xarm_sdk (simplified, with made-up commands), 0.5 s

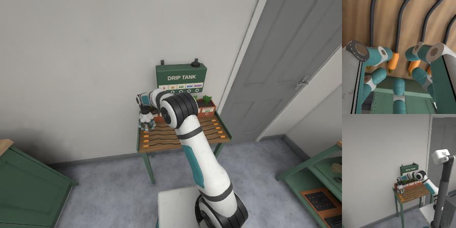R 608 272 59, -8 2 -100, -78 62 8, 40, tips 0 -28 146, 26 -8 147, 16 22 147, -16 22 147, -26 -8 147. Base. Camera 24 177 732, 72 -10 -68, -14 -99 0
arm.set_servo_cartesian([608.1, 272.3, 59.3, 175.7, -2.0, -128.2])
arm.set_gripper_position(213)
arm.move_thumb(0.0, -28.2, 146.4)
arm.move_index(26.3, -8.2, 147.0)
arm.move_middle(16.4, 22.1, 146.6)
arm.move_ring(-16.3, 22.2, 146.6)
arm.move_little(-26.3, -8.1, 147.0)
base.move(0.0, 0.0, 0.0)

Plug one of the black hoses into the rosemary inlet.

arm.set_servo_cartesian([603.2, 256.1, 41.4, 173.5, -11.3, -126.5])
arm.set_gripper_position(214)
arm.move_thumb(0.0, -28.4, 146.5)
arm.move_index(26.6, -8.2, 147.1)
arm.move_middle(16.5, 22.4, 146.8)
arm.move_ring(-16.5, 22.5, 146.8)
arm.move_little(-26.6, -8.2, 147.1)
